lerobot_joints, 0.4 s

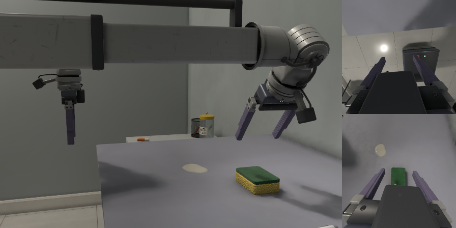R joints 1 218 218 39 -88 -88, 896 -29 127, 3 63 -78, 100 -6 0, 80. L joints 14 4 33 0 -90 -14, 475 275 74, 0 0 -100, 0 -100 0, 80. Torso joints 573. Camera 526 -657 286, 25 95 -16, 97 -25 0
{"right_j1.pos": 0.6, "right_j2.pos": 218.4, "right_j3.pos": 218.4, "right_j4.pos": 39.1, "right_j5.pos": -88.4, "right_j6.pos": -87.9, "right_grip.pos": 100, "left_j1.pos": 13.9, "left_j2.pos": 4.2, "left_j3.pos": 33.1, "left_j4.pos": 0.0, "left_j5.pos": -90.0, "left_j6.pos": -13.9, "left_grip.pos": 100, "t1.pos": 572.7}

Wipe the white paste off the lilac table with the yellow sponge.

{"right_j1.pos": 0.7, "right_j2.pos": 218.3, "right_j3.pos": 218.3, "right_j4.pos": 39.3, "right_j5.pos": -88.4, "right_j6.pos": -87.9, "right_grip.pos": 100, "left_j1.pos": 13.9, "left_j2.pos": 4.3, "left_j3.pos": 33.3, "left_j4.pos": 0.0, "left_j5.pos": -90.0, "left_j6.pos": -13.9, "left_grip.pos": 100, "t1.pos": 525.1}
